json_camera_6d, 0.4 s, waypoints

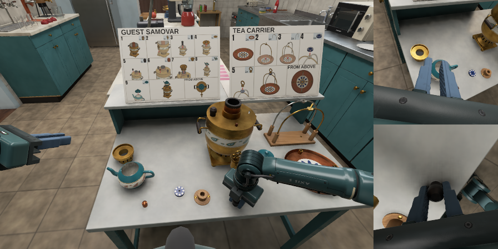R 172 266 597, 0 76 65, 70 46 -54, 24. L -306 36 421, 36 -3 93, 90 28 -34, 14. Base. Camera 1347, 0 -76 -64
{"right": {"position": [0.172, 0.266, 0.597], "rotation": [0.709, -0.455, 0.538, 0.705, 0.459, -0.541], "gripper": 0.024}, "left": {"position": [-0.306, 0.036, 0.421], "rotation": [0.251, -0.959, -0.129, 0.899, 0.280, -0.336], "gripper": 0.014}, "base": [0.000, 0.000, 0.000]}

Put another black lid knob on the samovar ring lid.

{"right": {"position": [0.193, 0.206, 0.551], "rotation": [0.410, -0.587, 0.698, 0.912, 0.266, -0.312], "gripper": 0.014}, "left": {"position": [-0.306, 0.036, 0.421], "rotation": [0.251, -0.959, -0.129, 0.899, 0.280, -0.336], "gripper": 0.014}, "base": [0.000, 0.000, 0.000]}
